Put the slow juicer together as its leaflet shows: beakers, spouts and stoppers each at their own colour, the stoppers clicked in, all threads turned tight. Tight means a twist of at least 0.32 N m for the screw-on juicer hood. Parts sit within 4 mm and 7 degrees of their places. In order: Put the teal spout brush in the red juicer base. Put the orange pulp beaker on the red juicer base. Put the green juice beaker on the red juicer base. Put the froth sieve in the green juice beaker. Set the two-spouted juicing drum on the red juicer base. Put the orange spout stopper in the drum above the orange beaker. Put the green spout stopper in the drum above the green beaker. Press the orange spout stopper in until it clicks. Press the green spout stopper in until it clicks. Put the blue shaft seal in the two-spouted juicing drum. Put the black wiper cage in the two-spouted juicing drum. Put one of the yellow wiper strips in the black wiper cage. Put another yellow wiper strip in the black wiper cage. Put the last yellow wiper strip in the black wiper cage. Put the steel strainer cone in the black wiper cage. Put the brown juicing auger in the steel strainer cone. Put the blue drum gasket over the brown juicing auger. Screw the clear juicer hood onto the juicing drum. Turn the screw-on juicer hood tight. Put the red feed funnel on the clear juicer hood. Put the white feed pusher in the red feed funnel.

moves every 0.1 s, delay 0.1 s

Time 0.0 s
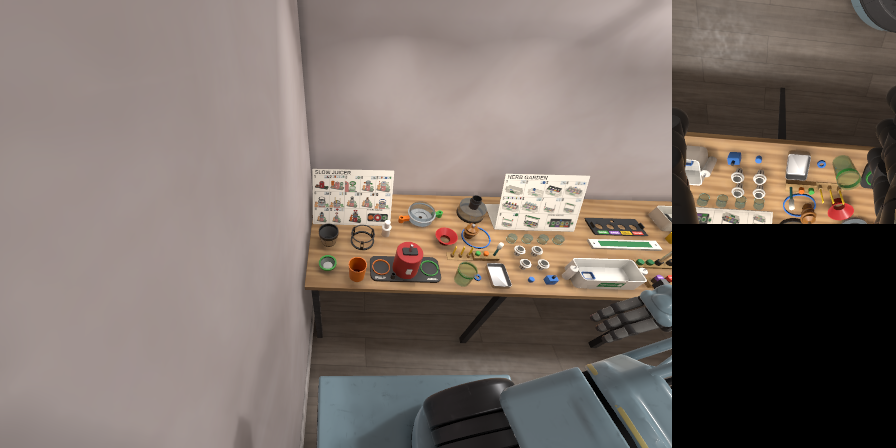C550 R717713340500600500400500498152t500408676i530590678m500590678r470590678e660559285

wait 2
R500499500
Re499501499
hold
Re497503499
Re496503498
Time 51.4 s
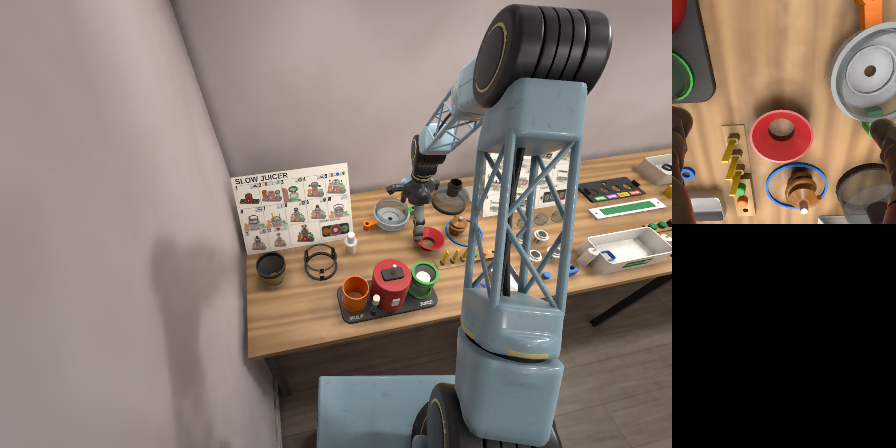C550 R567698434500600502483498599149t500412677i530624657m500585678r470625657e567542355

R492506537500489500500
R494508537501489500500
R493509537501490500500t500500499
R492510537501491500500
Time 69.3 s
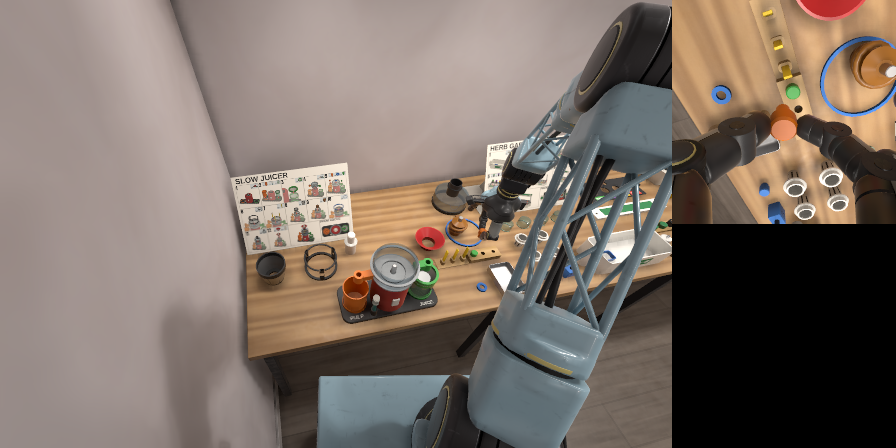C550 R621693412501600506515494599018t500478675i530595676m500519678r470595676e590532338

R447478480499496501500
R447479479499497501500
R446481479499497501500
R445483479499496501500
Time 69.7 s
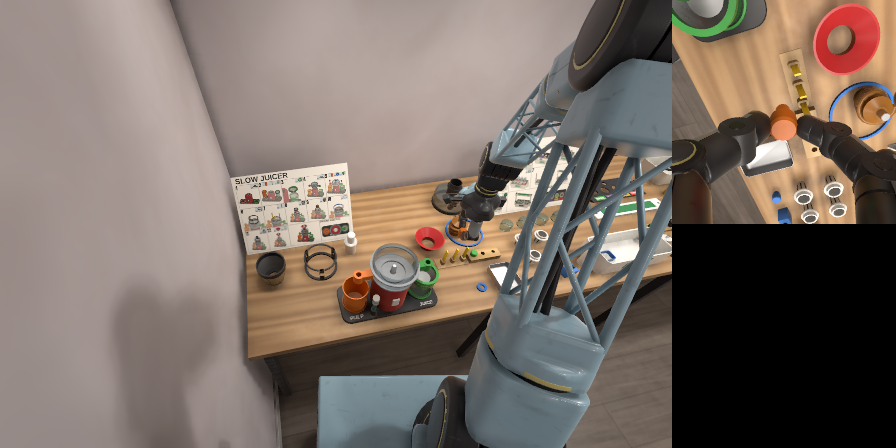C550 R598683402501600506510494599018t500478675i530595676m500519678r470595676e576521328

R445485479499496500500
R445486478499497500500
R444488478499497501500
R445491478500497501500
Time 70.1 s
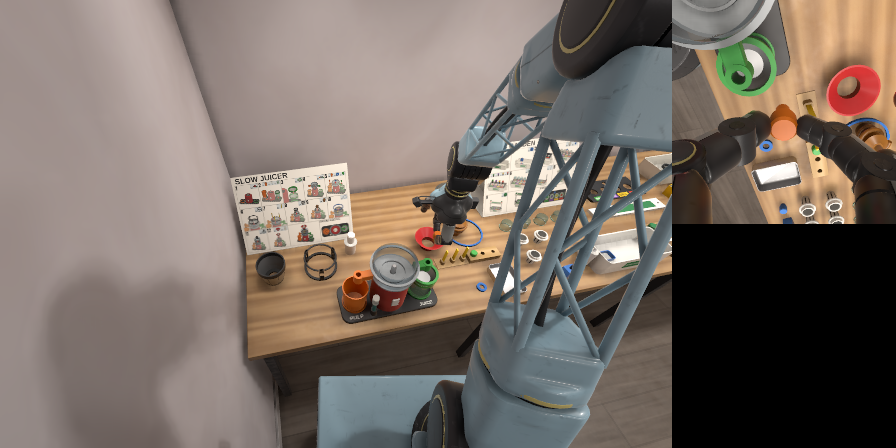C550 R574676393501600506505494600018t500478675i530595676m500519678r470595676e565514318

R445493478500497501500
R443494478499497501500
R443496479499497500500
R444499479499497500500
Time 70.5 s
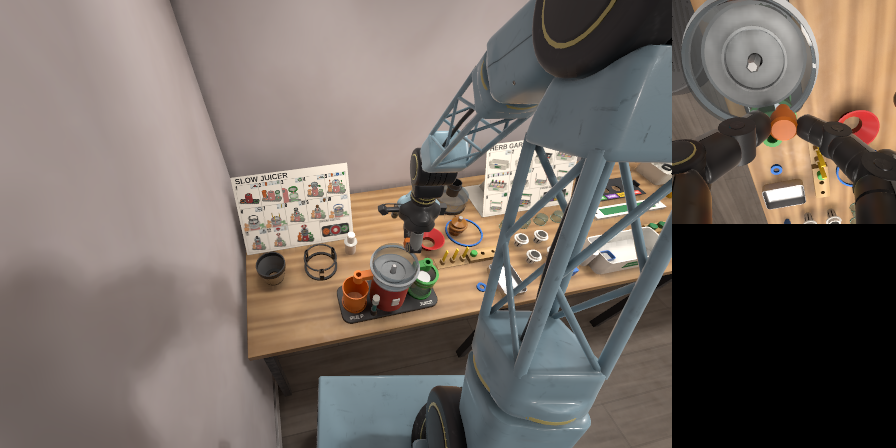C550 R550673383500600506500494600018t500478675i530595676m500519678r470595676e555510310

R445505478500497501500
R448512480500498501500
R460522484
R473529490
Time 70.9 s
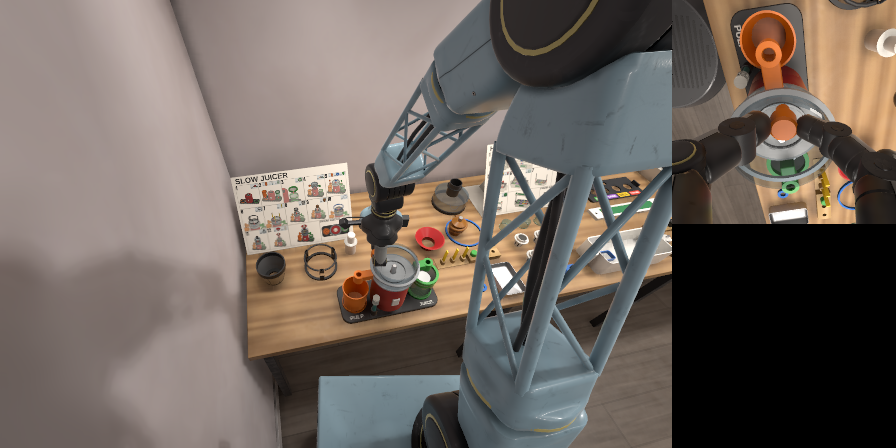C550 R527677374500600506497494600018t500478675i530595676m500519678r470595676e545511311

R487526495
R496517498500499501500
R500508499
hold
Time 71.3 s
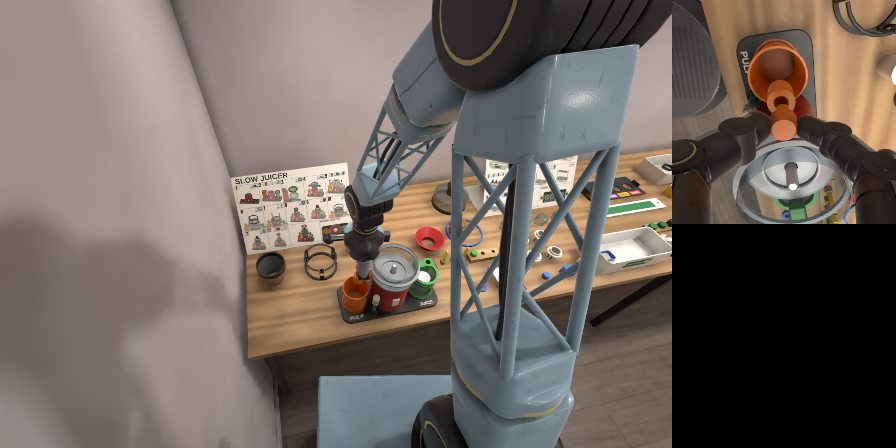C550 R522686371500600505496495600018t500478675i530595676m500519678r470595676e541515318

hold
hold
R499502500500500499500
R498504500499500498500
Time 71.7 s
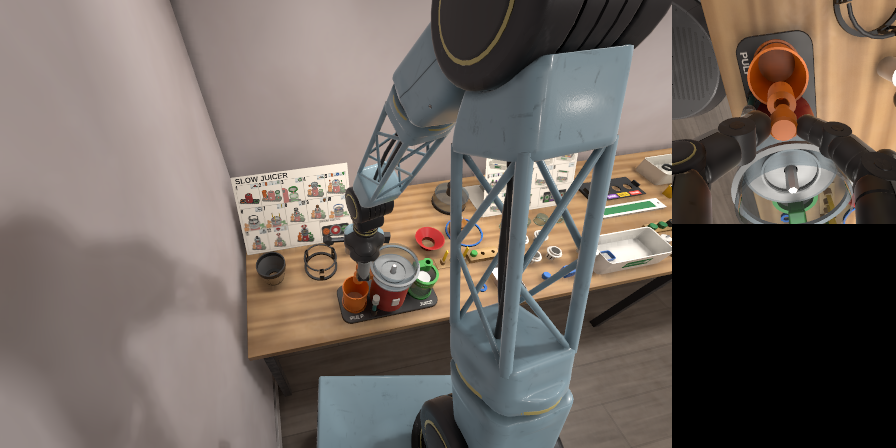C550 R522687371500600505496495600018t500478675i530595676m500519678r470595676e541515318

R498505500499500497500
R499506500499500497500
R499508500499500497500
R499511500499500497500
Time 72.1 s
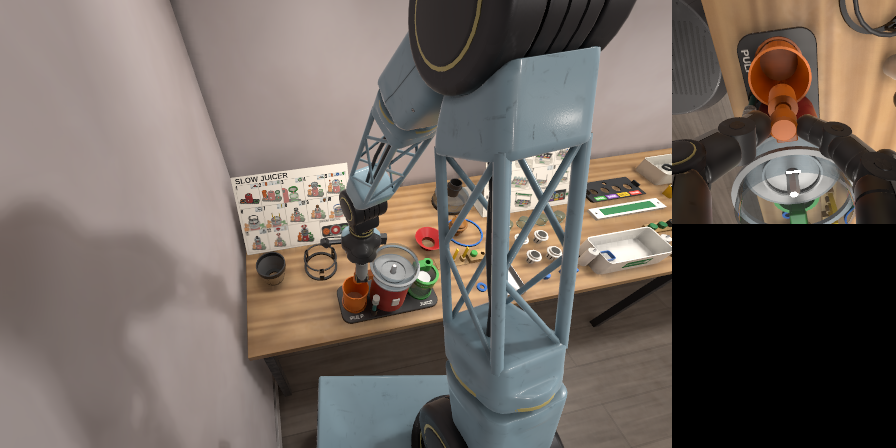C550 R521690371504600504496497600018t500478675i530595676m500519678r470595676e536517320

R500511501
R500508500
hold
R500501499
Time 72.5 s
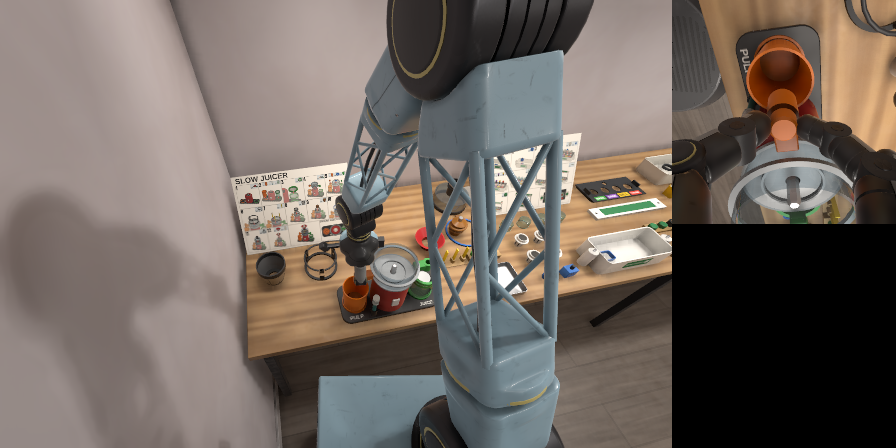C550 R521693371506600503496497600018t500478675i530595676m500519678r470595676e533519323

hold
hold
Rt500507498m500489496
R500500500500501500500t500502499m500496499
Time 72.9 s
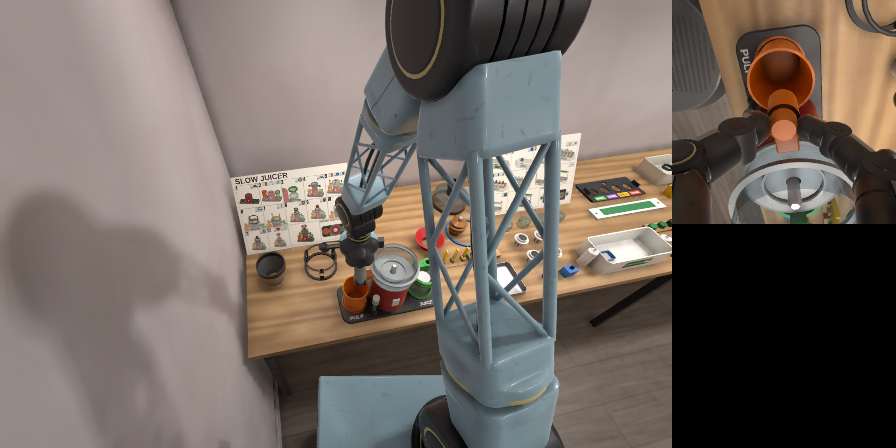C550 R521693371506600503496497600018t500478675i530595676m500519678r470595676e533519323

Rt500499500m500501500
hold
Rt500499500m500501500
Rt500499500
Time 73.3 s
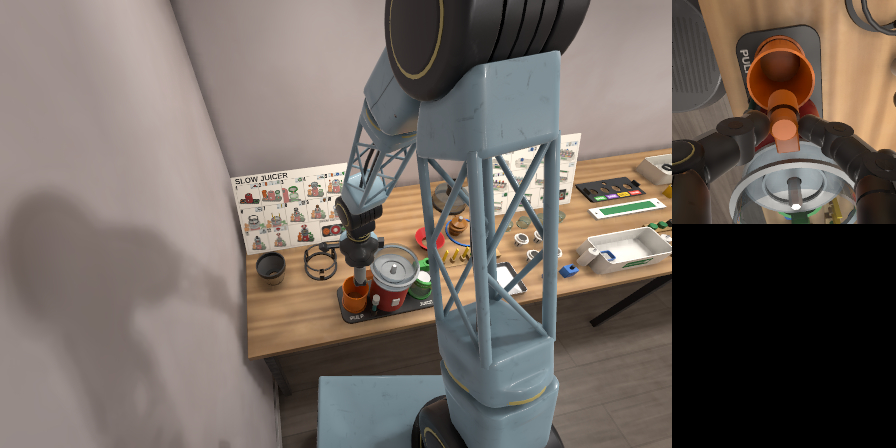C550 R521693371506600503497497600022t500476676i530595676m500522678r470595676e533519323

Rt500497500m500503500
Rt500492500i500510495m500507500r500510495
Ri500518490m500507500r500517491
R500498500t500495500i500522486r500517490
R500489500i500516489r500516489
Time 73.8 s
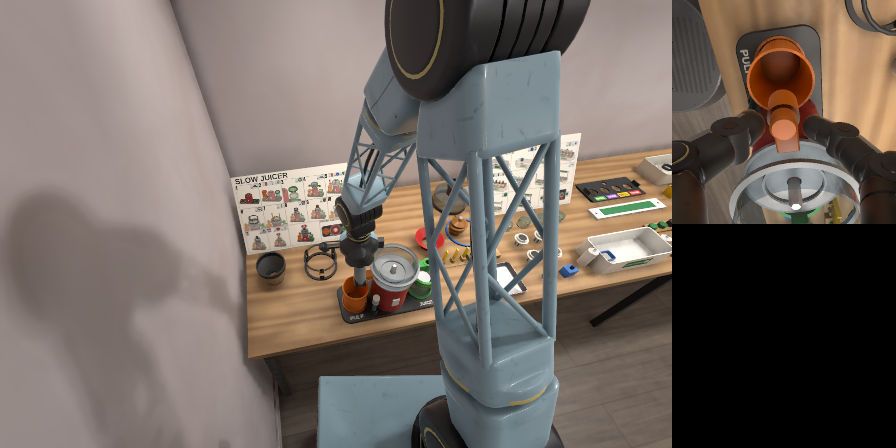C550 R521693371506600503497497600034t500470676i530607670m500528678r470607670e533519323

R502478501i500512491m500501500r500514490
R509466503i500508494e523484476
R518461507499501500500i500505496r500506495e528483472
R535469514499503501500i500502498e526488481
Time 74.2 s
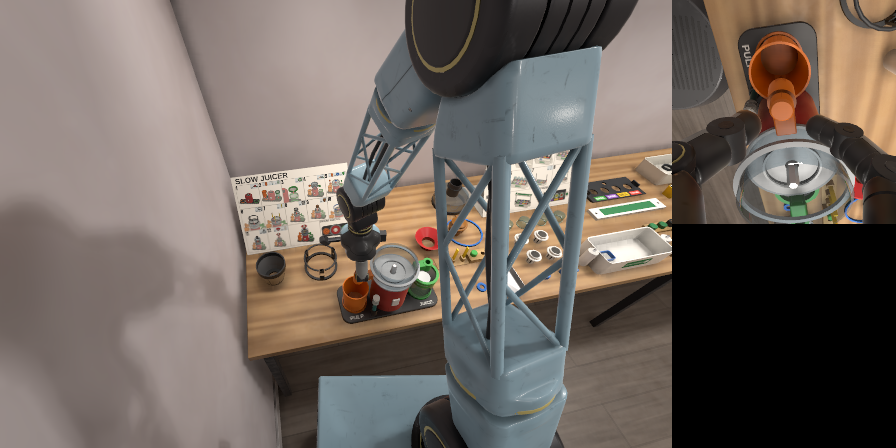C550 R524682372506600503497497600037t500469676i530623658m500529678r470623658e542513313

R548483519500505501500r500501499e523495494
R555496523500507500500i500502498r500504496e522501507
R557504523500508500500i500505496e521506515
R557509522501508500500r500504496
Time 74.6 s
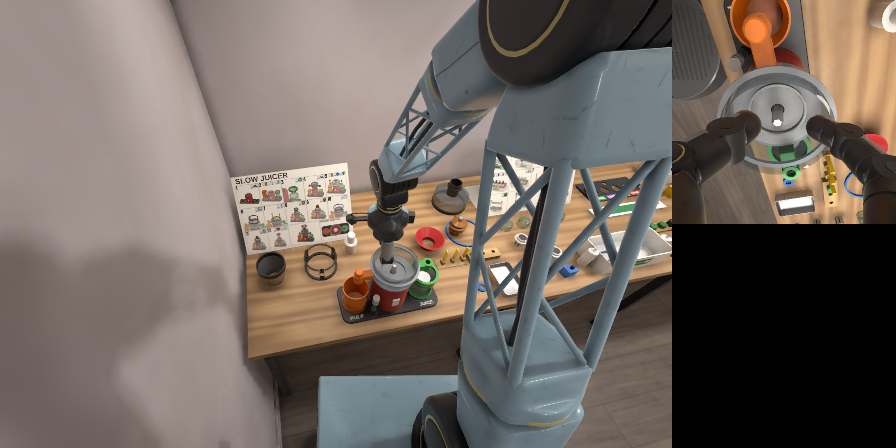C550 R544676381505600503505497600037t500469676i530621660m500529678r470622659e551512314

R556510523501508500500i500503497
R556512522501508500500
R555515522501509500500r500504496
R554517522501509500500
